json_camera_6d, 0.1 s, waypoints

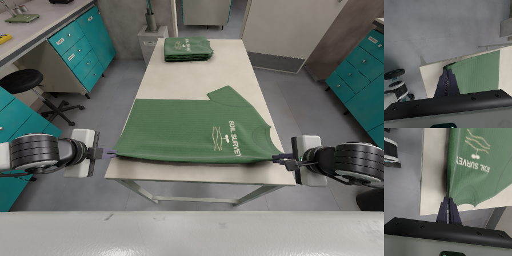R 316 116 516, 1 20 98, 3 -98 20, 5. L -305 98 530, 1 19 98, 3 -98 19, 4. Base. Head 0 55. Camera 1345, 0 -57 -82
{"right": {"position": [0.316, 0.116, 0.516], "rotation": [-0.999, -0.029, 0.017, 0.032, -0.979, 0.200], "gripper": 0.005}, "left": {"position": [-0.305, 0.098, 0.530], "rotation": [-0.999, -0.031, 0.021, 0.035, -0.981, 0.193], "gripper": 0.004}, "base": [0.000, 0.000, 0.000], "head": [-0.001, 0.958]}

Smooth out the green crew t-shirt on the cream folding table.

{"right": {"position": [0.316, 0.149, 0.524], "rotation": [-0.999, -0.027, 0.019, 0.030, -0.983, 0.182], "gripper": 0.006}, "left": {"position": [-0.306, 0.130, 0.537], "rotation": [-0.999, -0.029, 0.023, 0.033, -0.983, 0.181], "gripper": 0.006}, "base": [0.000, 0.000, 0.000], "head": [-0.002, 0.947]}
